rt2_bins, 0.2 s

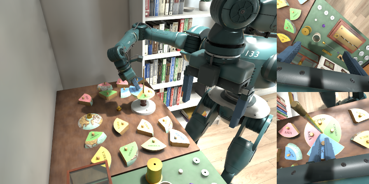R 330 -340 146, -44 17 -88, 37 93 0, 11. L 508 124 363, 0 0 -100, 0 100 0, 110. Base. Camera 843 273 616, -55 -64 -53, -76 65 -1

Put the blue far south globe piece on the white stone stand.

0 128 128 126 128 128 128 255 128 128 128 128 128 128 0 128 128 128
